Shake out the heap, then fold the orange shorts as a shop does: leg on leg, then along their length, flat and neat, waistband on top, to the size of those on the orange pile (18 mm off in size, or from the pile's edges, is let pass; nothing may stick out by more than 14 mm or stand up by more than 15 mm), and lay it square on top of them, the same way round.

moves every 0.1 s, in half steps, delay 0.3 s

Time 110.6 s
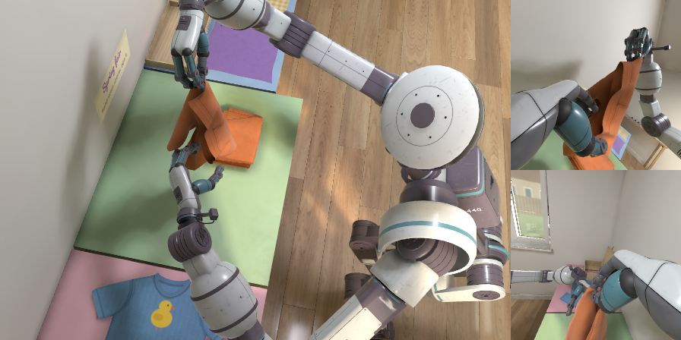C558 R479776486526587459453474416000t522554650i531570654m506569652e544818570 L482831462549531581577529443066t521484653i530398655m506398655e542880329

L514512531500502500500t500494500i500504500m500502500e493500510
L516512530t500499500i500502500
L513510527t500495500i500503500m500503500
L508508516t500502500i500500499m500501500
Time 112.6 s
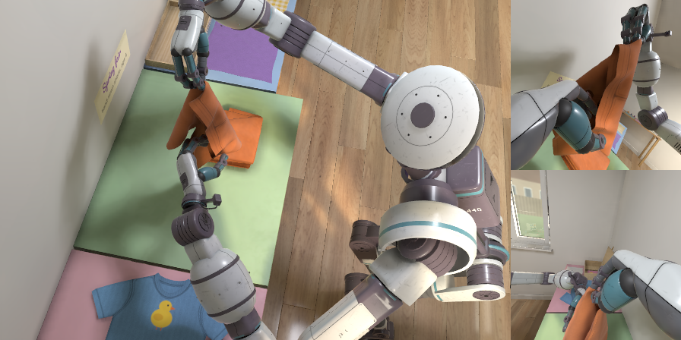C558 R479776486526587459453474416000t522554650i531570654m506569652e544818570 L487835473553532578574527438045t521474653i530409655m506408654e538881335

L501500502t500497500i500503500m500502500
Lt501487497i500509498m500505499
Lt500501500i500500501m500501500
Lt499503501i500499501m500503501
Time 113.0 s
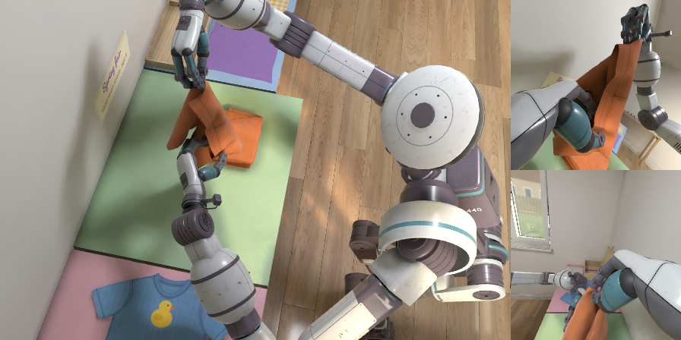C558 R479776486526587459453474416000t522554650i531570654m506569652e544818570 L487835473553532578574527438040t521471653i530413654m506409654e538881335

Lt499503501m500500501
L503502501t501490498i500507498m500503499
Lt502483496i500511497m500505498
Lt500502501i500501500m500503500
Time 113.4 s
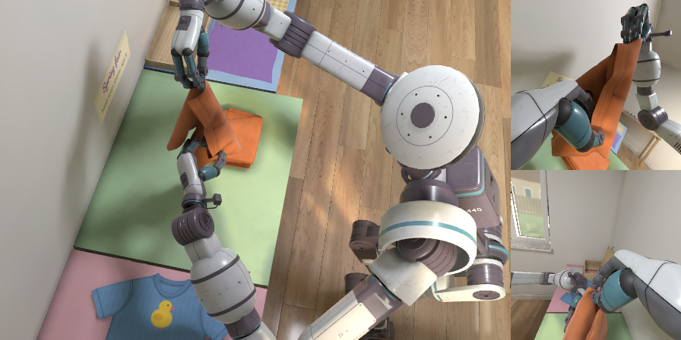C558 R479776486526587459453474416000t522554650i531570654m506569652e544818570 L487835473553532578574527438033t521468653i530416655m506413655e537881335

Lt499505502i500497501m500500501
Lt500496500i500503500m500502500
Lt502481495i500512497m500506498
Lt502476492i500516495m500509497
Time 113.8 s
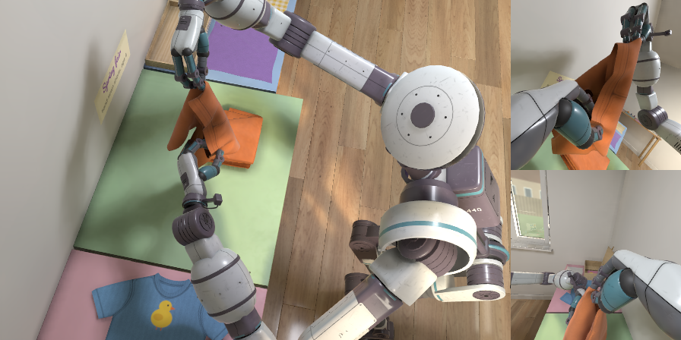C558 R479776486526587459453474416000t522554650i531570654m506569652e544818570 L487835473553532578574527438021t522460652i530422653m506417654e538881335

Lt502481493i500513496m500508498
Lm500506499
Li499510497
Lt502486494i499512496m500504499
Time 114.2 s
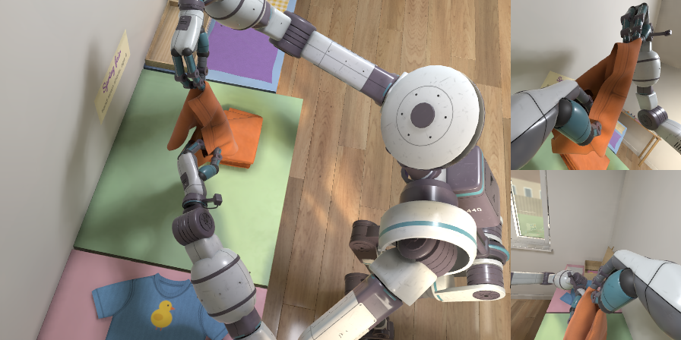C558 R479776486526587459453474416000t522554650i531570654m506569652e544818570 L487835473553532578574527438000t523447649i530430651m506424652e538881335

Lt502485494i499513495
Lt502484494i500514496m500503500
Li500514495
Lt502483493i500516495m500503500
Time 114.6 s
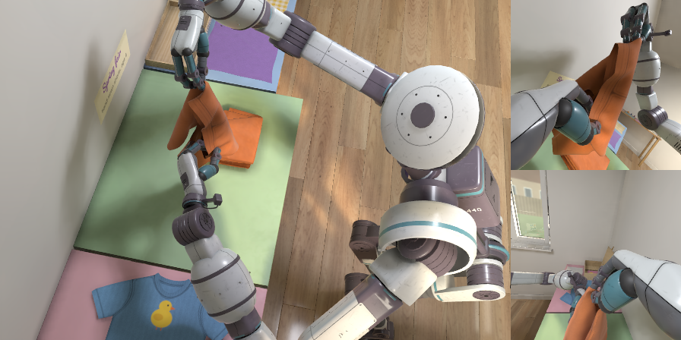C558 R479776486526587459453474416000t522554650i531570654m506569652e544818570 L487835473553532578574527438000t522447649i529430652m506429651e538881335

Lt502482493i500516494m500503499
Li500517494m500503499
Lt502481492m500503499
Lt502481492i498518493
Li498518493m501503499
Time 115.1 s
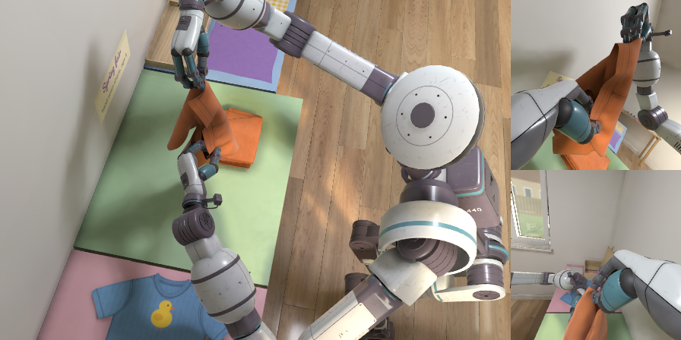C558 R479776486526587459453474416000t522554650i531570654m506569652e544818570 L487835473553532578574527438000t522446650i530430653m506432651e538881335

Lt502480491
Lm500504499
hold
Li499519492
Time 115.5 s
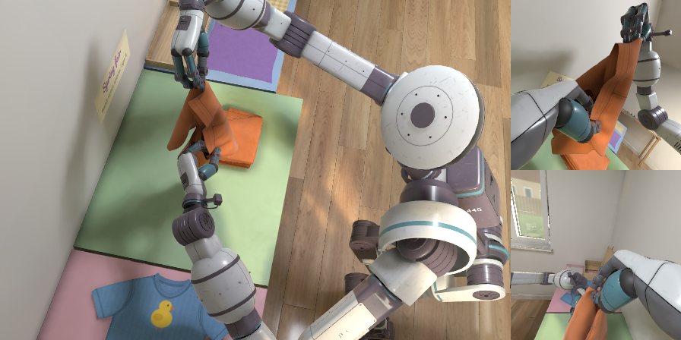C558 R479776486526587459453474416000t522554650i531570654m506569652e544818570 L487835473553532578574527438000t522446650i530430654m506433651e538881335

Lt503479491
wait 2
R502506504500504500500 L498498492496498502500
R502510508501508497500 L498498481491496504500
R503514512500510496500 L496496473489494505500
R503514512498510496500 L497498470487492506500
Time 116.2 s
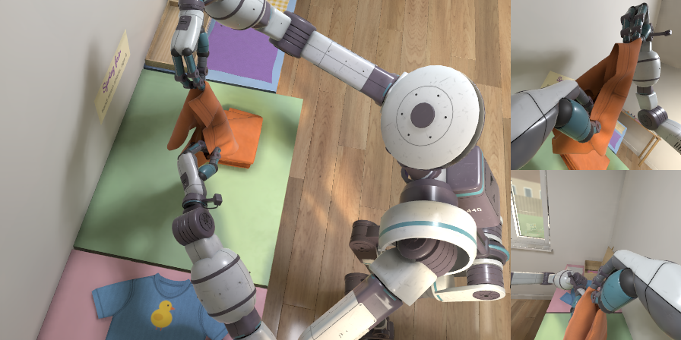C558 R479776486526587458452474416000t522554650i531570654m506569652e544818570 L487835473553532578574527438000t522446650i529430654m505433652e538881335

R503518512499510498500 L496496467487492506500
R502518514499512498500 L495492465485492507500
R503520512500514496500 L493488466484492508500
R503520512499514494500 L493486466484492508500
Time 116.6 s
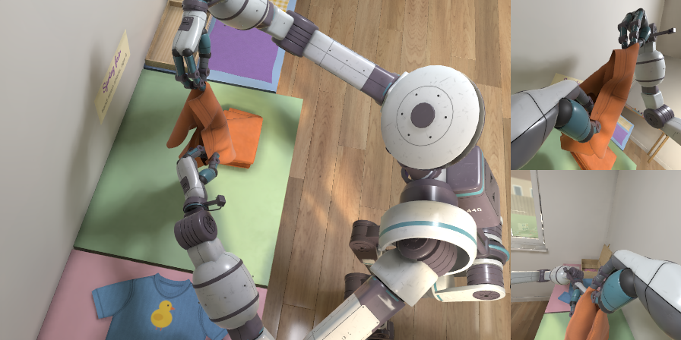C558 R480780488525587457446475420000t522554650i531570654m506569652e546820573 L486835467548540578576525440000t522446650i529430654m505433652e539876330

R503520512500516496500e525512530 L492482464484490508500
R503522512498516496500e525514530 L493480461483490510500
R505524511498516496500e524516528 L493474461481490511500
R504524509499516494500e523516525 L492472464480490509500
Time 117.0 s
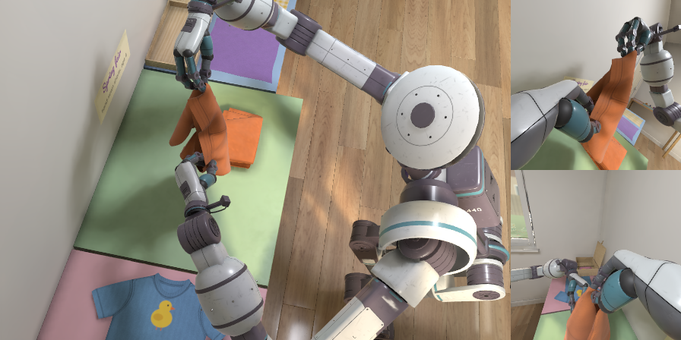C558 R480783490523586454438477425000t522554650i531570654m506569652e550824578 L485833460542550576578523442000t522446650i529430654m505433652e540869323

R502524508499518494500e523510525 L490470463480488509500
R501524506499518494500 L489470461480488509500
R503526505498518496500 L491468462481488511500
R504526505500518496500 L490466465479488512500
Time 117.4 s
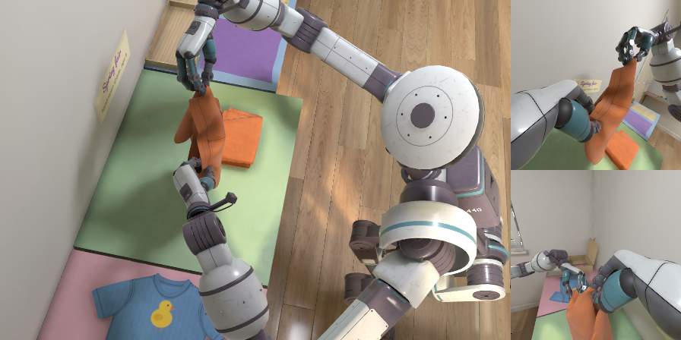C558 R481788492520585451429479433000t522554650i531570654m506569652e555827584 L483828453533562571581521445000t521446650i529430654m505433652e541859317

R503526505499520494500 L489460467478488510500
R501524502499520494500 L488456470478488510500
R501526502496518495500 L489454472478488510500e488448499
R502524499494518496500 L489454476477488513500
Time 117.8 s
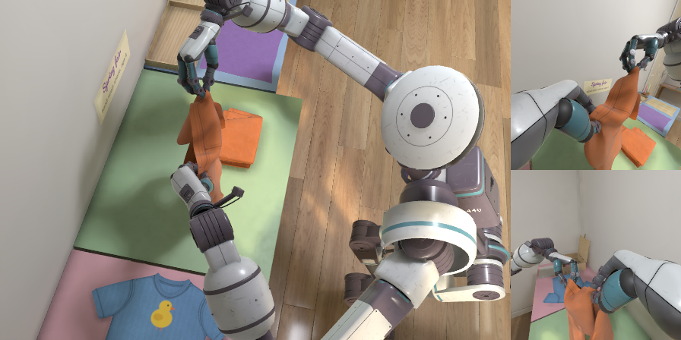C558 R481793493517584449421481442000t522554650i531570654m506569652e559830588 L480823445523572565583520449000t521446650i529430654m505433652e541850313

R502524499494518496500 L488450479477488513500
R503524497493518494500 L490448483478488510500
R499526494491518495500 L489448485478488510500
R499526489491516495500 L489448490478488510500
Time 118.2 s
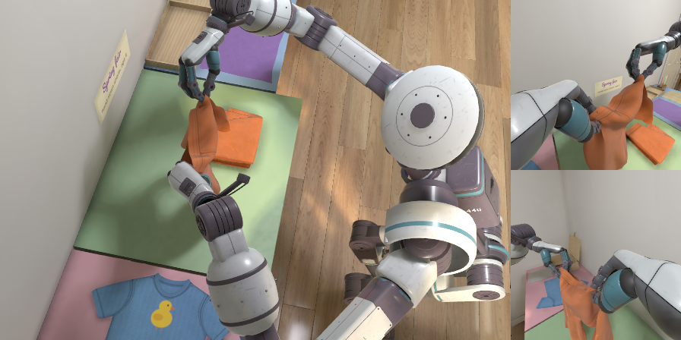C558 R481798493513582445413483454000t522554650i531570654m506569652e564833592 L477814439512583555586519453000t521446650i529430654m505433652e539840313

R499526487492516497500 L490448492479488512500
R500524487492518497500 L490448493479488512500
R501522484493518494500 L490450498477488513500
R501522482493516494500 L491452500478488510500
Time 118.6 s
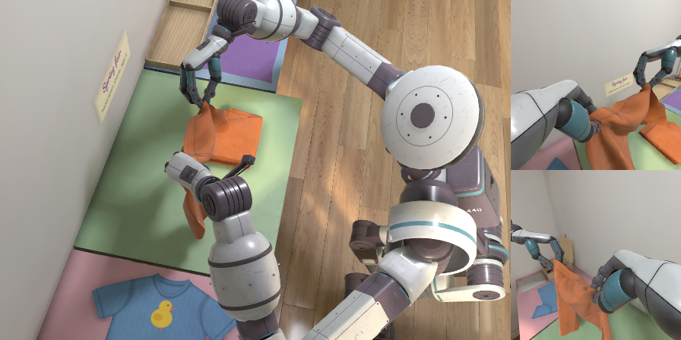C558 R481804491509578438407484467000t522554650i531570654m506569652e568836595 L474803435501591541589518458000t521446650i529430654m505433652e534831318

R498522481494516496500e510506507 L491454504478488510500m501504498
R498522481492516497500e513506509 L492456506480490509500
R502520479492514497500 L493458508481490511500
R501520478494514496500 L495462509483490510500
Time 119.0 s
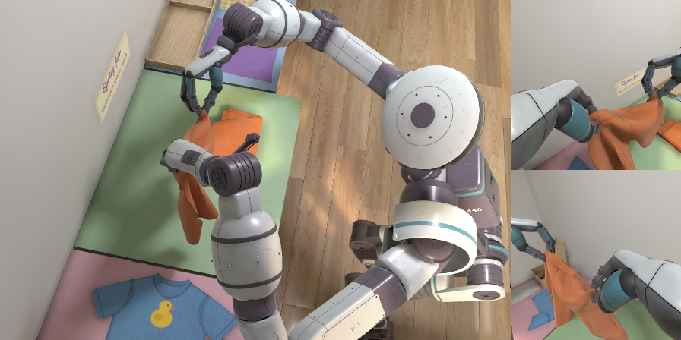C558 R480808488503575434403486479000t522554650i531570654m506569652e571839597 L472793434491596527591519463000t521446650i529430654m505433652e528821324

R498518477494514496500 L494466511483490510500
R498518477494514496500e499508498 L494468511482490508500e486452533
R499518478494512496500 L494470511484490508500
R499514478495512498500 L495472513486492509500
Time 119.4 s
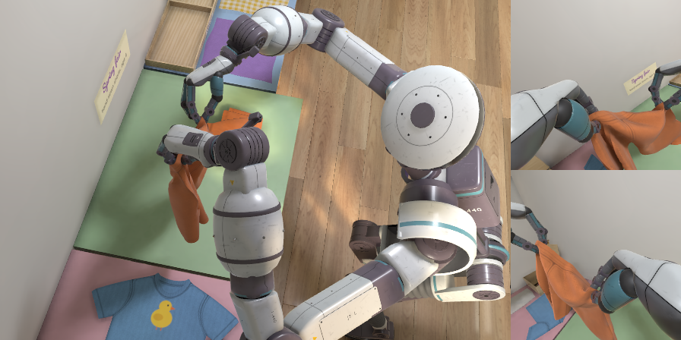C558 R480812483498571430401488490000t522554650i531570654m506569652e572840598 L470785435483598514592521467000t521445650i529430654m506433652e524812331

R499512478495510498500 L497478512486492509500
R499512478495510498500 L497480512487492506500
R498512481497510497500 L497482512487494506500e497464521
R500510485497508499500 L499486512489494505500e501466513
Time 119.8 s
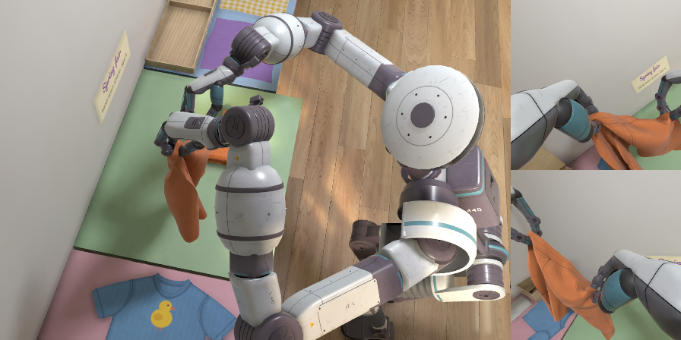C558 R479815479494568427401490499000t522554650i531570654m506569652e571842597 L469780437477597503593522470000t521445650i529430654m506433652e521803338

R500506491 L501490506e504474505
R500502496500502500500
R499500498
hold
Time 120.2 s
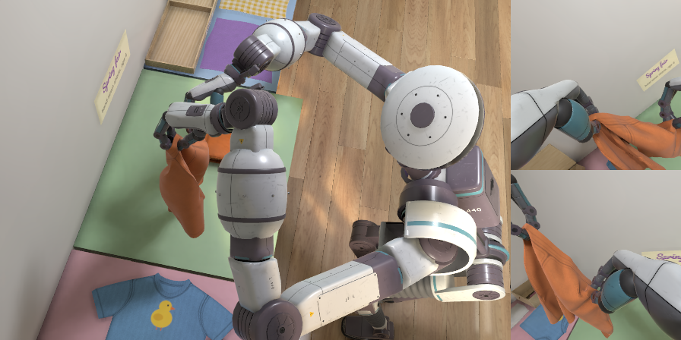C558 R479817475490567426401491505000t522554650i531570654m506569652e570843596 L468777439474596494593523473000t521445650i529430654m506433652e520797342

hold
hold
hold
Rt503517493i498483493m500495498
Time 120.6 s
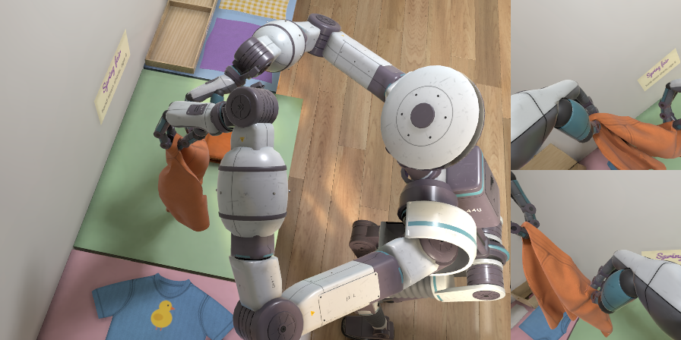C558 R479818475490567426401491506000t522554650i531570654m506569652e570844595 L468776439474596493593524473000t521445650i529430654m506433652e520795342

Rt501506498i498491497m500499500
Rt500492502i499501499m500504501
Rt500488503i499504500m500506501
Rt500487504m500506502
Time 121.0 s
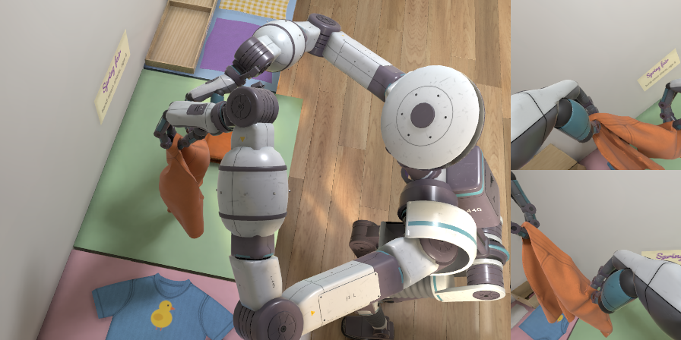C558 R479818475490567426401491506000t521554650i531570654m506569653e570844596 L468776439474596493593524473000t521445650i529430654m506433652e520795342

Rt500492502m500503501
Rt500495501i500504501m500503501
Rt500498500m500502500
hold
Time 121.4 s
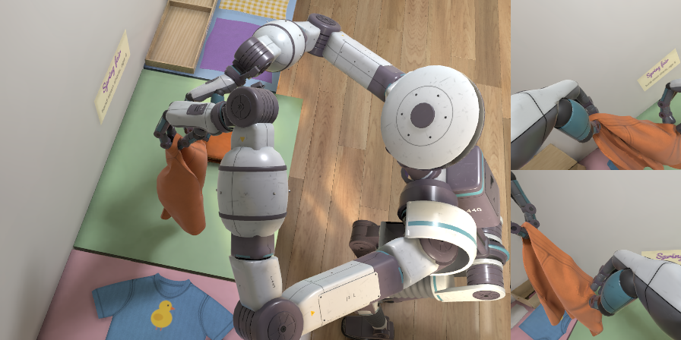C558 R479818475490567426401491506010t521543653i530573654m506574654e570844595 L468776439474596493593524473000t521445650i529430654m506433652e520795342

hold
Rt500498500i500502500m500502500
Rt500496500i500503500m500503500
Rm500503500
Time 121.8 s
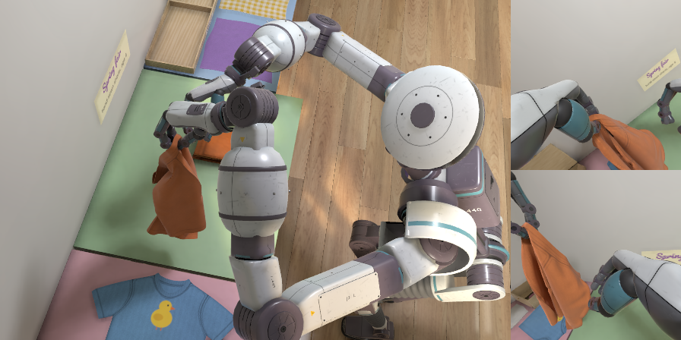C558 R479818475490567426401491506017t521539654i530577655m506577655e570843595 L468776439474596493593524473000t521445650i529430654m506433652e520795342

hold
hold
hold
R502496504t500498500i500502500m500502500
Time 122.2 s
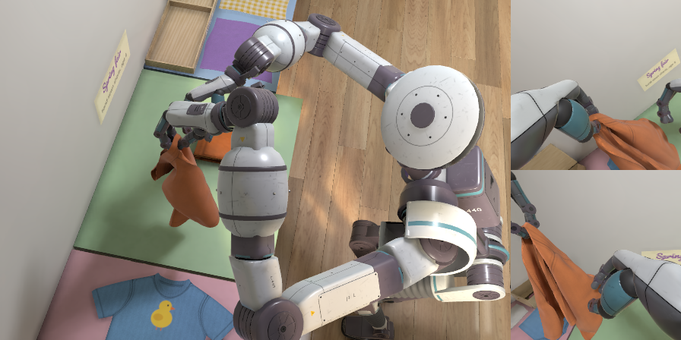C558 R479818475490567426401491506024t521536654i530580655m506580655e570843596 L468776439474596493593524473000t521445650i529430654m506433652e520795342

R502490510
R504484518i500502500m500502500
R504480522t501497500i500503500m500503500
R503478525499500498500t501498500i500502500m500502500
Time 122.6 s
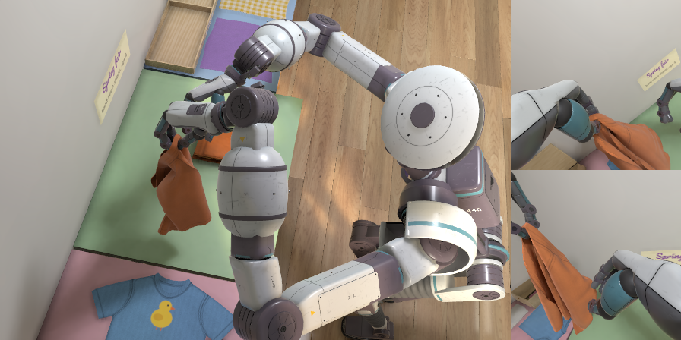C558 R479817475490567426401491506026t521535654i530581655m506581655e570843596 L468776439474596493593524473000t521445650i529430654m506433652e520795342

R503476525t500495500i500505500m500505500
R502478528t500499500i500501500m500501500
R502478528501502497500t500496500i500504500m500504500
R502480528503504497500t500499500i500501500m500501500
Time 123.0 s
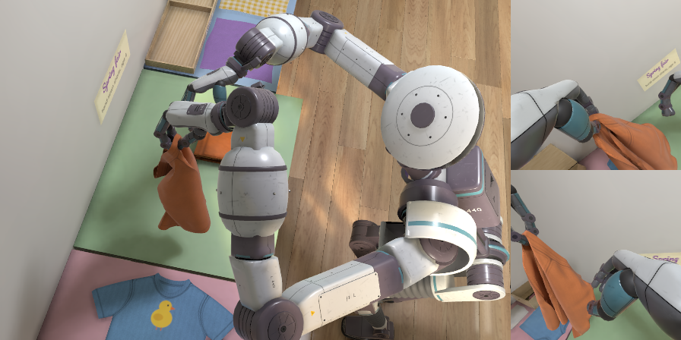C558 R479813480490567426401492506032t521532654i530584655m506584655e572842597 L468776439474596493593524473000t521445650i529430654m506433652e520795342

R501480526503504497500t500495500i500505500m500504500e510478511
R502482528503504497500t500499500i500501500m500501500
R502482528502504495500t500496500i500504500m500504500
R501484526502504495500t500499500i500501500m500501500
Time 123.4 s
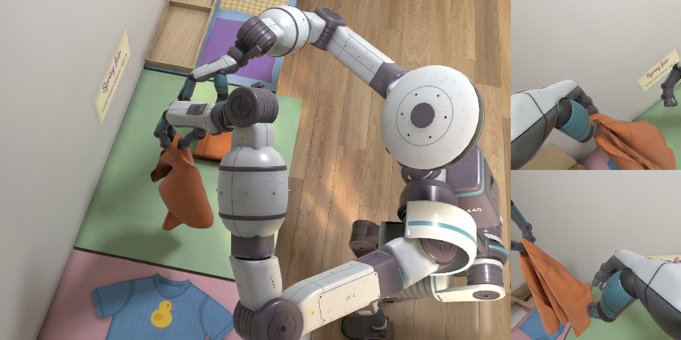C558 R480809485490567427401493507038t521529654i530587655m506588655e573839599 L468776439474596493593524473000t521445650i529430654m506433652e520795342

R498484525503504497500t500495500i500504500m500504500
R499486522503504497500t500498500i500501500m500501500
R499488522503504497500t500496500i500504500m500504500
R498490521502504495500t500499500i500501500m500501500
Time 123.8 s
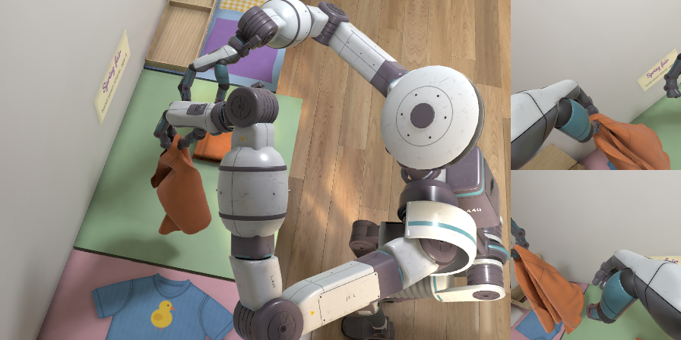C558 R480806491490569428401496510045t521526654i530591655m506591655e575835601 L468776439474596493593524473000t521445650i529430654m506433652e520795342

R498492519t501496500i500504500m500504500
R499494516501504497500t501498500i500501500m500501500
R500496513t500495500i500504500m500504500
R500496509501502497500t500493500i500507500m500507500
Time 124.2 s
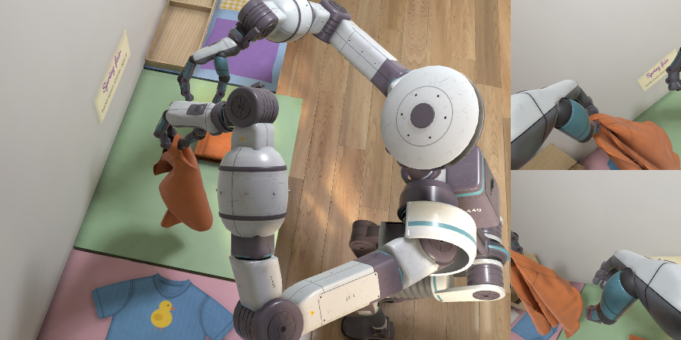C558 R480803495490570429401499513051t521522654i530594655m506594655e576833602 L468776439474596493593524473000t521445650i529430654m506433652e520795342

Rt500490500i500510500m500510500
hold
hold
hold
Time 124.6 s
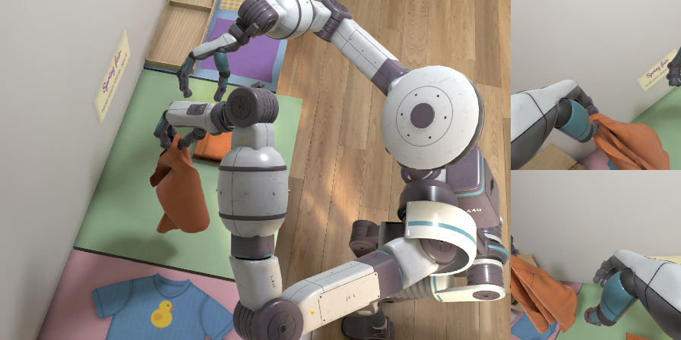C558 R480803498490570430401500514064t521516654i530600655m506600655e577832602 L468776439474596493593524473000t521445650i529430654m506433652e520795342

hold
hold
hold
hold
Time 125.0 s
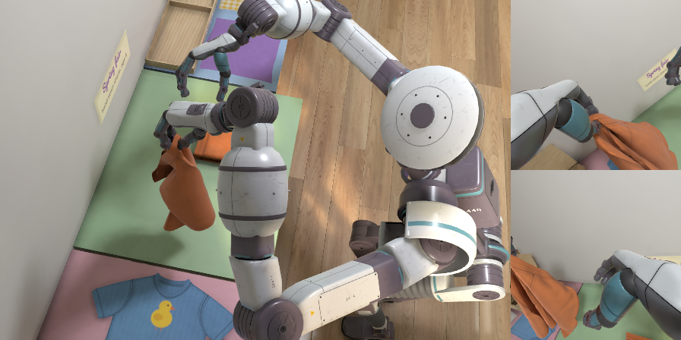C558 R480803498490571430401501514075t521510654i530606655m506606655e577832602 L468776439474596493593524473000t521445650i529430654m506433652e520795342

hold
hold
hold
hold
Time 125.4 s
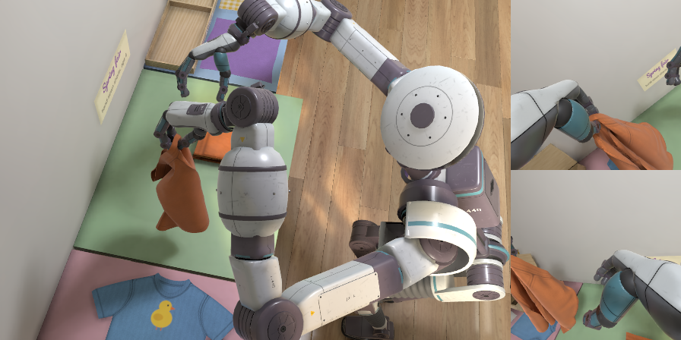C558 R480803498490571430401501514075t521510654i530606655m506606655e577832602 L468776439474596493593524473000t521445650i529430654m506433652e520795342

hold
hold
hold
hold
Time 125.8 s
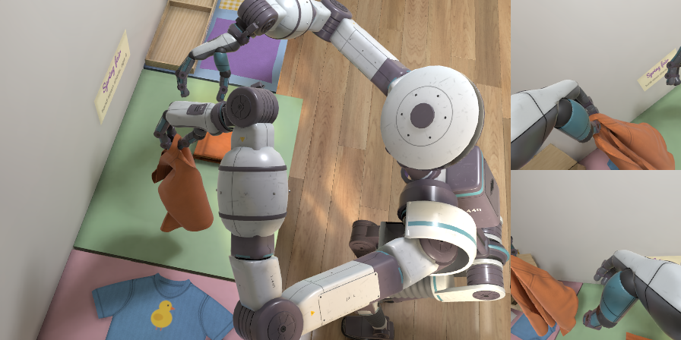C558 R480803498490571430401501514075t521510654i530606655m506606655e577832602 L468776439474596493593524473000t521445650i529430654m506433652e520795342

hold
hold
hold
hold
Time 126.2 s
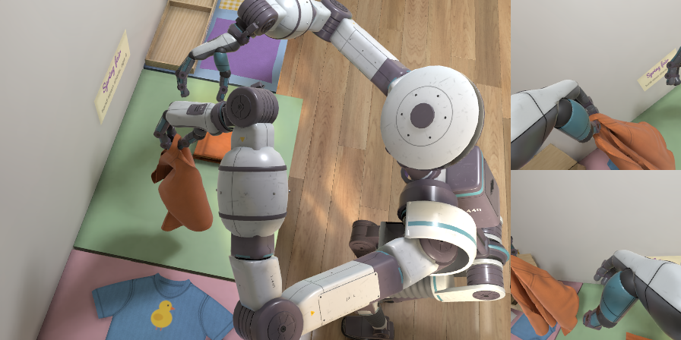C558 R480803498490571430401501514075t521510654i530606655m506606655e577832602 L468776439474596493593524473000t521445650i529430654m506433652e520795342

hold
hold
hold
hold
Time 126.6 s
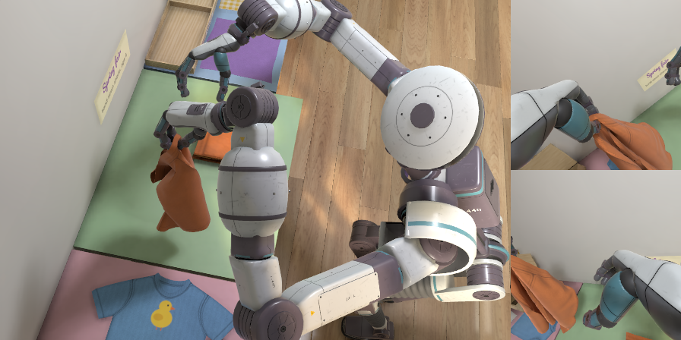C558 R480803498490571430401501514075t521510654i530606655m506606655e577832602 L468776439474596493593524473000t521445650i529430654m506433652e520795342

hold
hold
hold
hold
